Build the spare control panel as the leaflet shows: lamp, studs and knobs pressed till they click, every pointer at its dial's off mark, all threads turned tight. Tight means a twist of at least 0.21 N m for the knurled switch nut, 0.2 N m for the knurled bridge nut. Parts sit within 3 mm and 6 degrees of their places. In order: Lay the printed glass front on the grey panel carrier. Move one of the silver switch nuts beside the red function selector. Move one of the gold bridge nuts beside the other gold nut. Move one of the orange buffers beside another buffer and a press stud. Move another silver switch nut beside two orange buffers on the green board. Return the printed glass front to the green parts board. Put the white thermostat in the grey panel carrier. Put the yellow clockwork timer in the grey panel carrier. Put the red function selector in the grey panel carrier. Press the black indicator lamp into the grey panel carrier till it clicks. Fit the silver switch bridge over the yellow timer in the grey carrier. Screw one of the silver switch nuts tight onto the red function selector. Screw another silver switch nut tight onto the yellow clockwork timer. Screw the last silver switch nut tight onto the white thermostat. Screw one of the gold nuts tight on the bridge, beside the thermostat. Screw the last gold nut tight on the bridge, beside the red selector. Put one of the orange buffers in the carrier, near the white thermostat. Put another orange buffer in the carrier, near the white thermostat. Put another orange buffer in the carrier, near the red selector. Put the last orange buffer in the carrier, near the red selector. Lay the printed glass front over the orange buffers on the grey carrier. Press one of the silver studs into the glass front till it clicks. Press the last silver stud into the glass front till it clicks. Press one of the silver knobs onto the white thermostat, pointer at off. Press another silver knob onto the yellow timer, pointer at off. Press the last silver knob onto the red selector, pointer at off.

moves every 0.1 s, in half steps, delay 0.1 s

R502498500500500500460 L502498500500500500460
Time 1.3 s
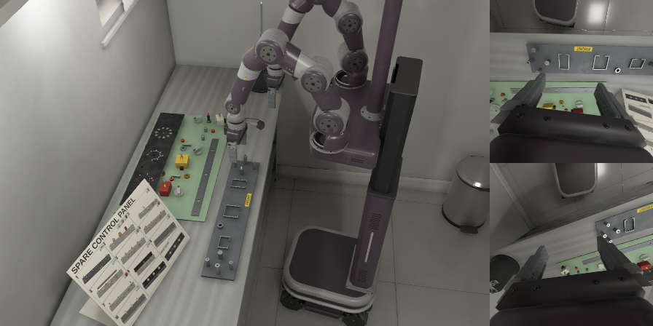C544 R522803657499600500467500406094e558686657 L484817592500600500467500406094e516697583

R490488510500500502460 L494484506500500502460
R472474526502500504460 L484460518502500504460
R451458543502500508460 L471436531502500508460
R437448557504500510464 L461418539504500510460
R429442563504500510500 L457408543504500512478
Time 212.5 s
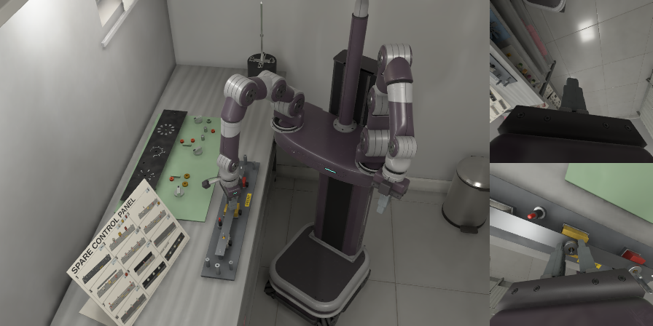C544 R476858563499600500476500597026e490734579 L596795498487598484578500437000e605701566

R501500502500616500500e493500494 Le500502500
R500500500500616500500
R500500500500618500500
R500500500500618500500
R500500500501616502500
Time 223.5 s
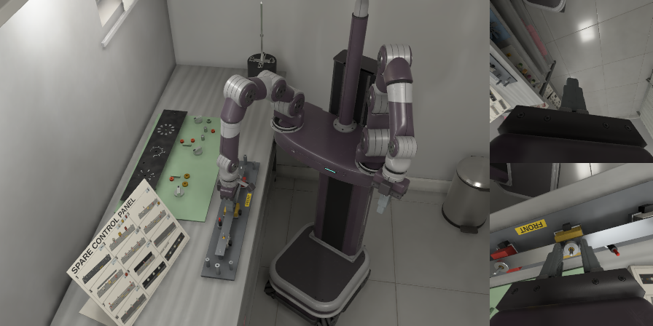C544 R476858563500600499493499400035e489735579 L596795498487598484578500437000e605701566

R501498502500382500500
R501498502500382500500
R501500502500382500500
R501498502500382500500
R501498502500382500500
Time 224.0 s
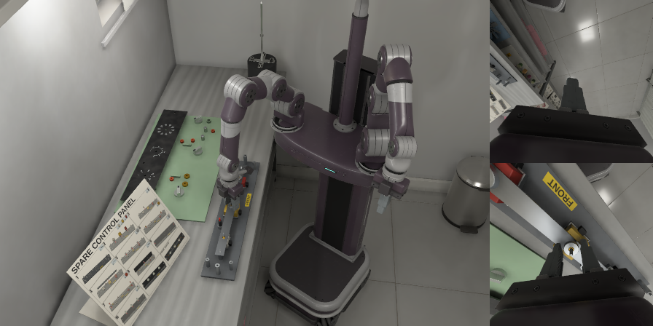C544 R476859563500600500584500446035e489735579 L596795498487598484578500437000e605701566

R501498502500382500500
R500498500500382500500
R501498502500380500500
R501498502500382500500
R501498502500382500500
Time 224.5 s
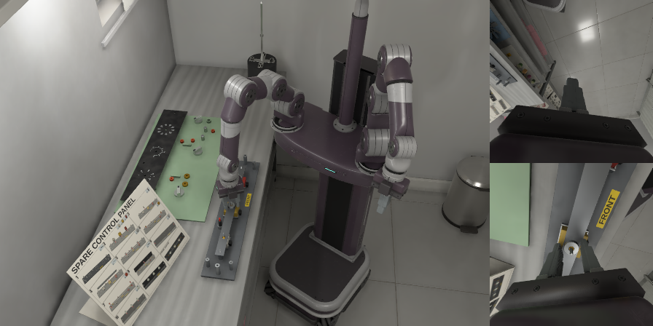C544 R476858563500600500587500548035e490735579 L596795498487598484578500437000e605701566

R501500502500382500500
R503500501500406500485
R503498501500452500500
R501498502
hold
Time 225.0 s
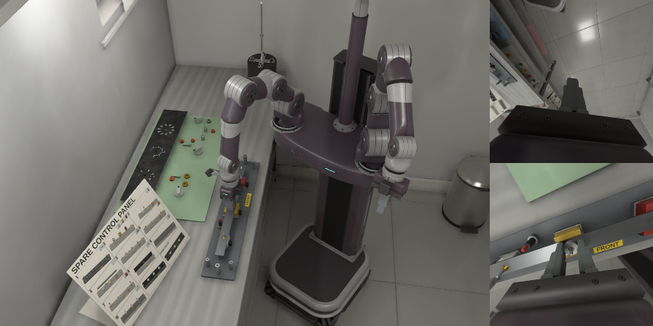C544 R476859563500600500531500595025e490735579 L596795498487598484578500437000e605701566

R501498502500502500494
hold
hold
R501498502500544500500
R501498502500588500500
R501498502500606500500e494498496 Le500502500
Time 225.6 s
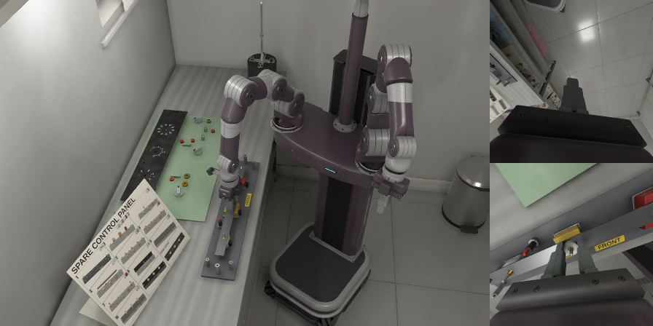C544 R476859563500600500559500581025e490735579 L596795498487598484578500437000e605701566

R501498502500608500500
R501498502500608500500
R501498502500608500500
R501498502500608500500
R501498502500608500500
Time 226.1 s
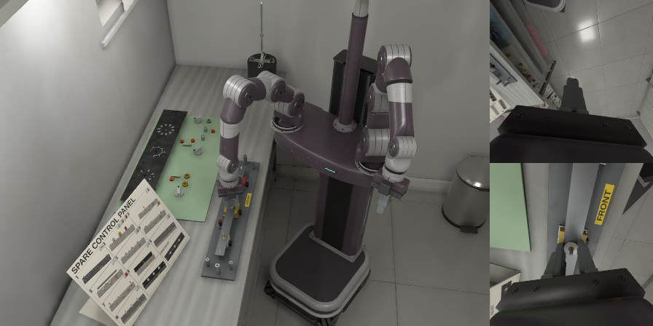C544 R476859563500600500600500497025e489735578 L596795498487598484578500437000e605701567

R501498502500608500500
R501498502500610500500
R501498502502610499500
R501498502502608499500
R501498502501608502500
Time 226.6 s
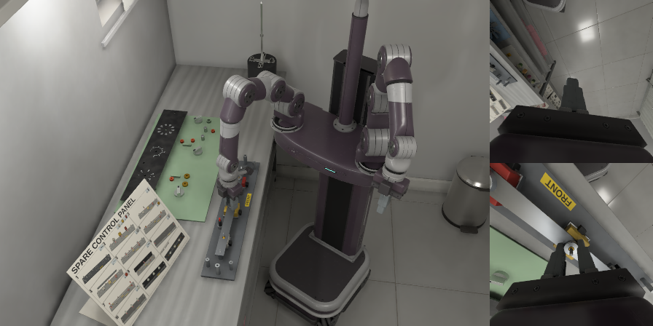C544 R476859563501600500553499415025e489735578 L596795498487598484578500437000e605701567

R503498501501608502500
R503498501500608500500
R501498502500608500500
R500498500502610499500
R502498499502606499500
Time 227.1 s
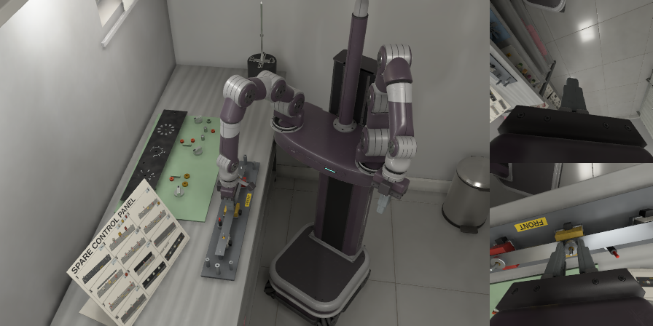C544 R476859563500600500460500408027e489735578 L596795498487598484578500437000e605701567

R501498502498478501500
hold
hold
hold
hold
R501498502500500500511
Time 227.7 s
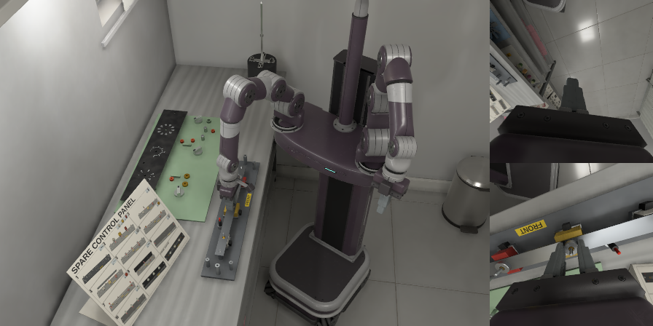C544 R476859563500600499469499405025e489735579 L596795498487598484578500437000e605701567

hold
hold
hold
R503494501
R503472501
R501448502
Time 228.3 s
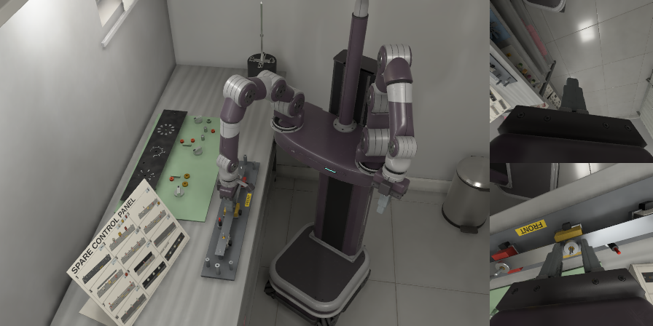C544 R476858563500600500469500405037e490733579 L596795498487598484578500437000e605701567

R501436502
R501440502
R501462502
hold
hold
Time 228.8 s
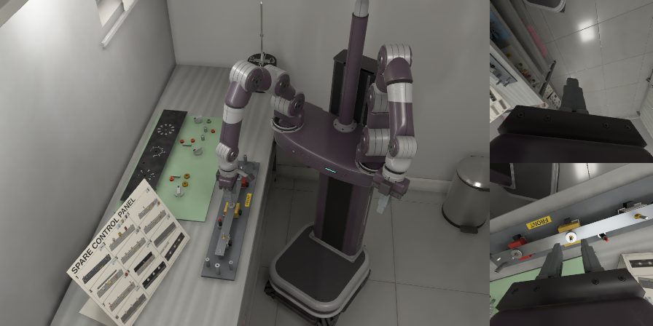C544 R476845563500600499469499405037e495724585 L597795498487598484578500437000e605701567

hold
hold
B501501500
B507504500
B519510500
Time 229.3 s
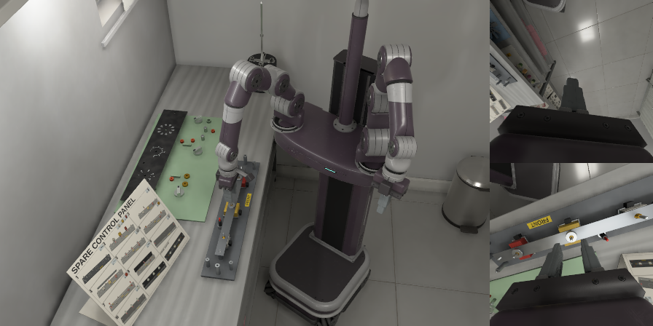C544 R476845563500600499469499405037e494725583 L596795498487598484578500437000e605701565

B531517500
B542524501
B550528501
B554531500
B554531500
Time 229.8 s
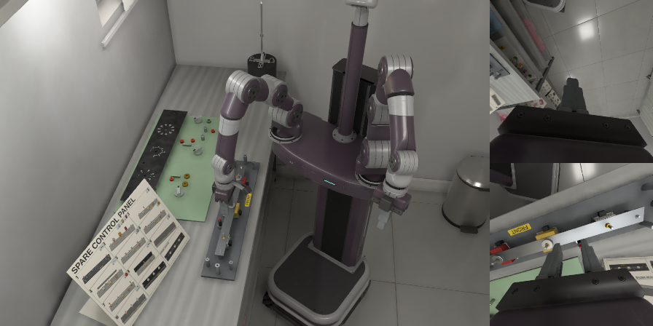C544 R472845540500600499469499405037e490725559 L593795476487598484578500437000e600701541

B552530501
R501496504 B547526501
B538521500
B526515500
B513508500
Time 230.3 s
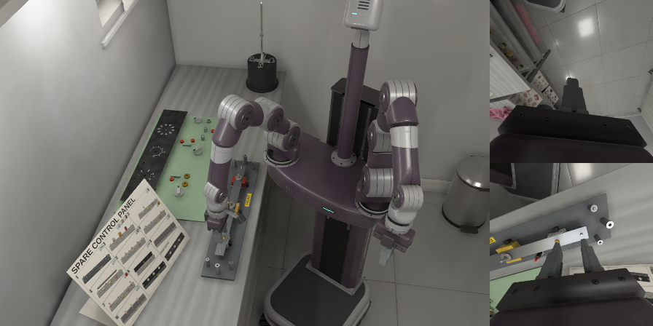C544 R467845512500600500469500405037e486724534 L588796448487598484578501437000e596701516

hold
hold
hold
hold
hold
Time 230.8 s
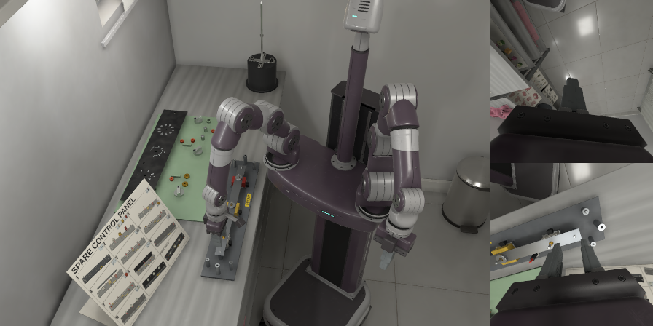C544 R467845511500600499469499405037e486724533 L588795448487598483578500437000e596701515

hold
hold
hold
R490502536500494500505
R475508569500488500500
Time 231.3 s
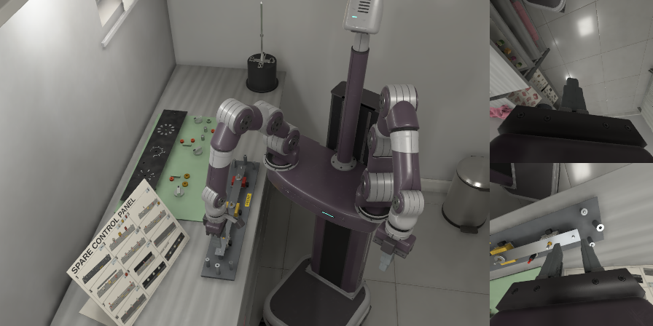C544 R467845511500600499470499405039e485724534 L588795447487598484578500437000e596701515

R460512597500484500500
R448512610500480500500
R438514613500480500500
R431514610500480500500
R422514605503480501500
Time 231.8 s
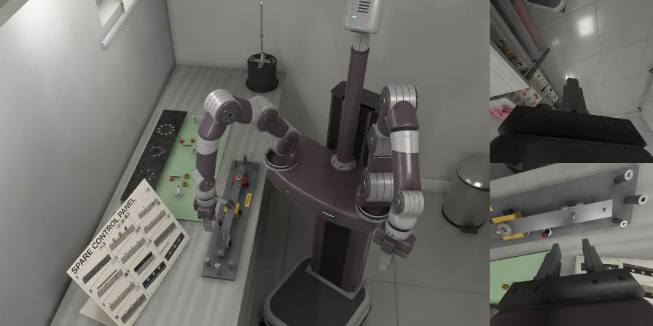C544 R454849537501600499485499401042e472726550 L588795447486598484578500437000e596701515

R414514599503478501500
R406512591503480501500
R402512586503480501500
R396512580501482504500
R392512576501482504500
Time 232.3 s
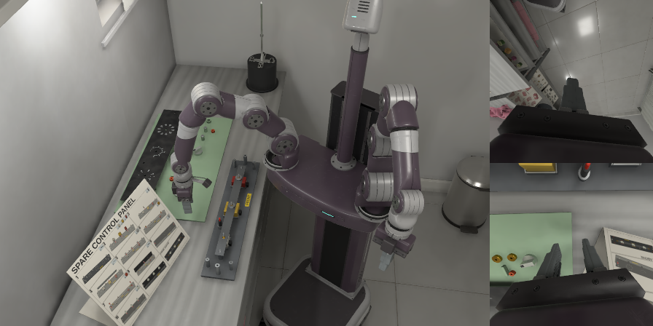C544 R430852561501600499504499400042e460734567 L588795447486598484578500437000e596701515

R387512569503482501500
R389512562503484501500
R411516547501488504500
R441518531501490504500
R472512515
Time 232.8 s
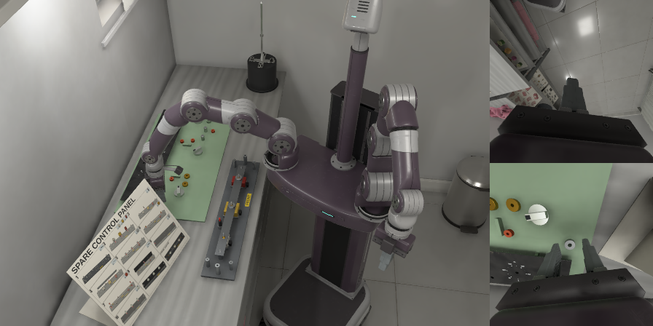C544 R404857576501600499517499401042e450749576 L587795447487598484578500437000e596701515

R489502504
hold
hold
hold
hold
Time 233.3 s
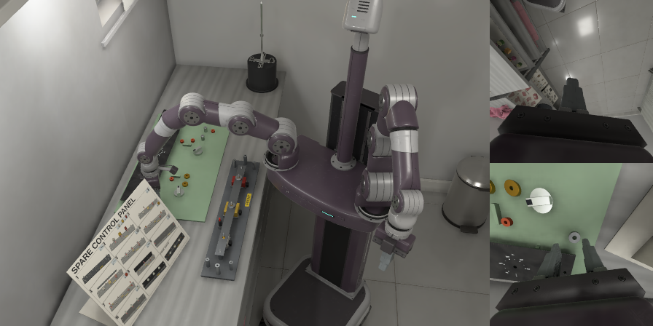C544 R402858577500600500519500402042e449750576 L588795447487598484578500437000e596701515

hold
hold
R503496497
hold
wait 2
R504520494500486500500
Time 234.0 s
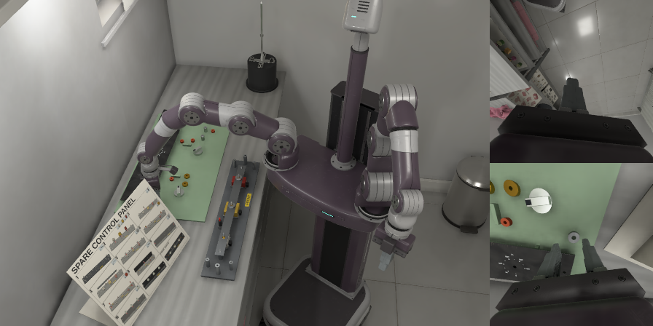C544 R402858576500600500519500402042e450750576 L588795447487598484578500437000e596701515

R507542491500474500500
R507550491500474500500
R504542494500482500500
R503528497
R502512499
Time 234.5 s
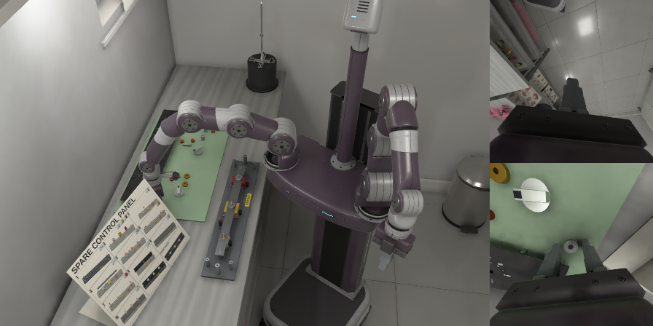C544 R402868575501600500535500406042e447758575 L588795447487598484578500437000e596701515

R502502499
hold
hold
R503498501499500503479
hold
R503498501500500500500
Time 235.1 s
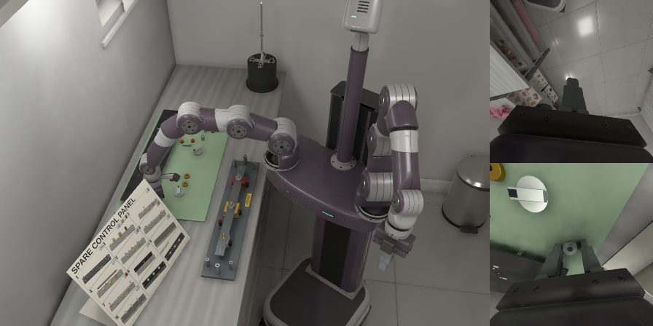C544 R402869575500600500535500406025e447758575 L588795447487598484578500437000e596701515

hold
R500498500500500500494
hold
hold
hold
R502486499
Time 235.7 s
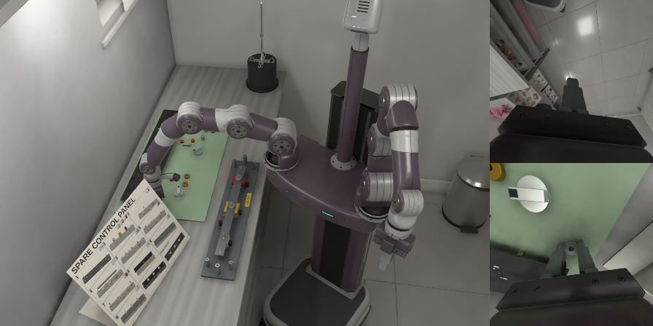C544 R402869575500600500535500406025e447758575 L588795447487598484578500437000e596701515

R506474498500496500500
R522466485500474500500
R542464471500448500500
R557468459500426500500
R567476451499412498500
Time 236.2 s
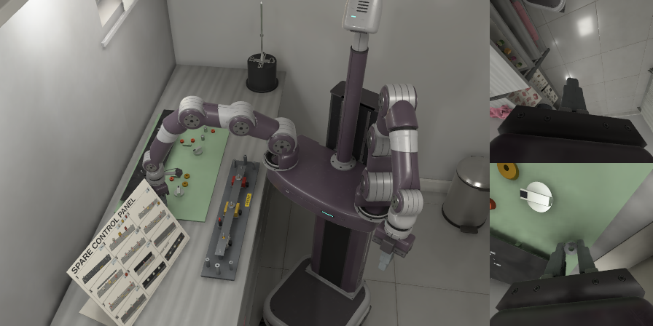C544 R409862569499600500564501423025e451748571 L588795447487598484578500437000e596701515

R572482449499406498500
R572482449499406498500
R572480449499406498500
R572480449499404498500
R572482449499404498500
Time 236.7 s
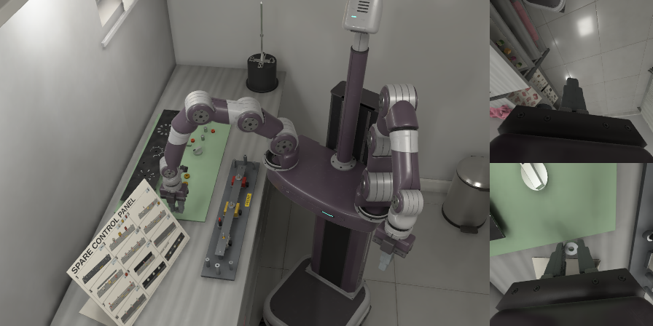C544 R427857556500600500600500497025e459738562 L588795447487598484578500437000e596701515

R572482449499406498500
R572482447497406499500
R572482449497404499500
R571482449499404498500e531472458 Le500502500
R571482449499406498500
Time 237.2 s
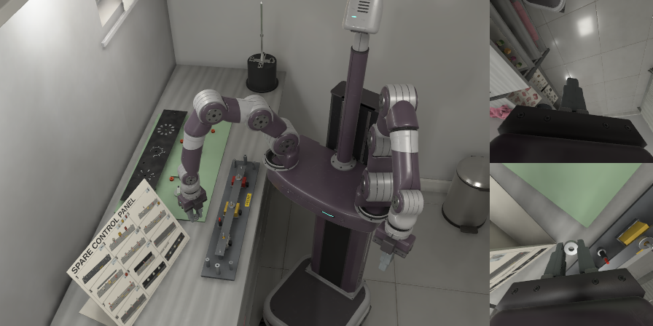C544 R446853543500600500568500574025e468730552 L588795447487598484578500437000e596702515

R570484448499406498500
R570484448499404498500
R571482449499404498500
R569484450497408499500
R558490461497426499500
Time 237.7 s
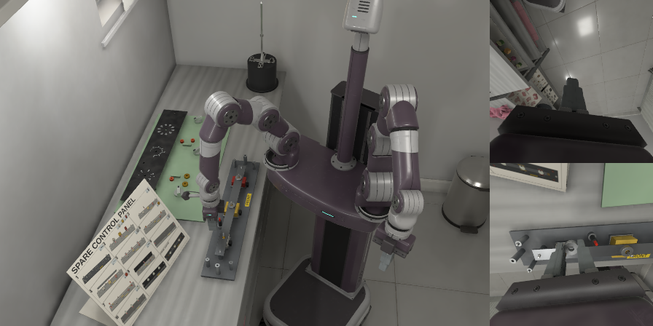C544 R464849529499600500489500599025e479725541 L588795447487598484578500437000e596702515

R541496472499448498500
R520500486499472498500
R507500495
hold
R500498500
